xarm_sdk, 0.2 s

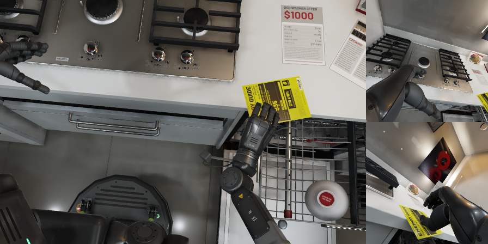R 425 -490 970, 74 -26 -62, 59 -19 78, 24, tips 16 26 123, 21 64 124, 4 66 124, -13 69 122, -27 71 110. L 416 46 1177, 13 -75 -64, -94 -30 16, 96, tips 15 12 123, 21 -106 124, 4 -106 125, -13 -107 122, -28 -104 102. Camera 149 -297 1836, 25 2 -97, 10 -100 1
right.set_servo_cartesian([424.5, -490.4, 970.0, 128.4, 0.8, 71.6])
right.set_gripper_position(211)
right.move_thumb(15.7, 26.2, 123.1)
right.move_index(20.6, 64.1, 124.2)
right.move_middle(3.7, 66.0, 124.3)
right.move_ring(-12.5, 68.5, 121.8)
right.move_little(-27.5, 71.3, 109.5)
left.set_servo_cartesian([416.1, 46.2, 1176.8, 165.7, -48.4, -61.3])
left.set_gripper_position(850)
left.move_thumb(15.0, 12.0, 123.1)
left.move_index(21.1, -105.6, 124.2)
left.move_middle(4.0, -106.2, 125.3)
left.move_ring(-12.6, -106.9, 121.5)
left.move_little(-28.2, -104.3, 102.2)

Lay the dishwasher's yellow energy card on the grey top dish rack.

right.set_servo_cartesian([383.0, -478.3, 967.4, 118.6, 0.5, 69.0])
right.set_gripper_position(153)
right.move_thumb(15.7, 36.2, 121.1)
right.move_index(20.6, 60.1, 123.2)
right.move_middle(3.7, 64.0, 123.3)
right.move_ring(-12.6, 68.7, 121.8)
right.move_little(-27.4, 71.2, 109.5)
left.set_servo_cartesian([416.2, 46.2, 1177.2, 165.7, -48.5, -61.2])
